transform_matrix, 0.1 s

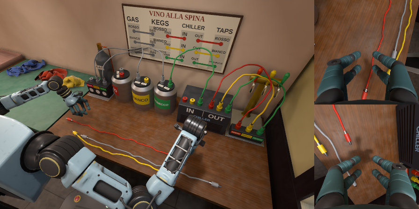R 334 -625 141, 28 -8 -96, 85 -45 28, 25, tips 18 -21 131, 19 21 131, -19 21 131, -19 -21 131. L 464 16 99, 0 -46 -89, -99 -12 6, 25, tips 19 20 131, 19 -20 131, -19 -21 131, -19 21 131. Base. Camera -94 -552 806, 70 15 -70, 20 -98 -1
right matrix: 0.450 0.849 0.277 0.334 0.891 -0.447 -0.077 -0.625 0.058 0.281 -0.958 0.141; gripper: 0.025; thumb: 0.018 -0.021 0.131; index: 0.019 0.021 0.131; middle: -0.019 0.021 0.131; ring: -0.019 -0.021 0.131
left matrix: 0.134 -0.991 -0.004 0.464 -0.880 -0.117 -0.460 0.016 0.455 0.065 -0.888 0.099; gripper: 0.025; thumb: 0.019 0.020 0.131; index: 0.019 -0.020 0.131; middle: -0.019 -0.021 0.131; ring: -0.019 0.021 0.131
base: 0.000 0.000 0.000

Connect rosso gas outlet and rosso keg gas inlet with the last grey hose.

right matrix: 0.318 0.937 0.144 0.284 0.948 -0.317 -0.032 -0.679 0.016 0.146 -0.989 0.102
left matrix: -0.017 -1.000 -0.023 0.407 -0.971 0.022 -0.237 -0.014 0.237 0.018 -0.971 0.081; thumb: 0.019 0.021 0.131; index: 0.019 -0.021 0.130; middle: -0.019 -0.022 0.131; ring: -0.019 0.022 0.131
